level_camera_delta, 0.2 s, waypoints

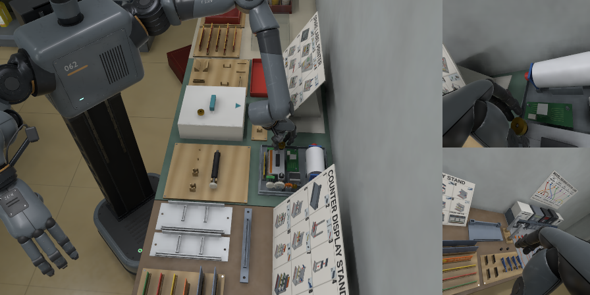R -348 649 331, 0 100 0, 65 0 -76, 96, tips 17 -13 122, 29 106 123, 6 107 125, -18 107 121. L 166 1046 870, -6 100 -3, -81 -7 -58, 34, tips 16 -21 124, 26 -72 125, 6 -72 124, -13 -40 66. Base. Camera 1125, -4 77 64, 100 5 0

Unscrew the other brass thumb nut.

R500500500 L500499500500500500500t500500500i500500500m500500500r500500500 B500500500
